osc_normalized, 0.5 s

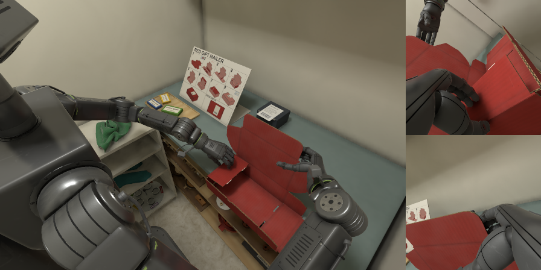R 532 -304 1032, 7 90 -42, 100 -8 1, 66, tips 13 0 104, 18 79 105, 4 79 105, -11 79 102, -23 80 90. L 474 -108 869, 29 -25 -92, -24 91 -32, 31, tips 13 -17 105, 18 -62 106, 4 -61 106, -10 -62 102, -23 -63 92. Base. Camera 124 -425 1488, 45 55 -70, 74 -67 -6

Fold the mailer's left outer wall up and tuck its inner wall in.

[-0.133, 0.002, -0.030, -0.001, -0.172, -0.003, -0.65, 0.000, 0.000, 0.000, 0.000, 0.000, 0.000, 0.000, 0.000, 0.000, 0.000, 0.000, 0.000, 0.000, 0.000, 0.000, 0.000, 0.000, 0.000, 0.000, 0.000, 0.000, 0.25, 0.000, 0.000, 0.000, 0.000, 0.000, 0.000, 0.000, 0.000, 0.000, 0.000, 0.000, 0.000, 0.000, 0.000, 0.000, 0.000, 0.000, 0.000]
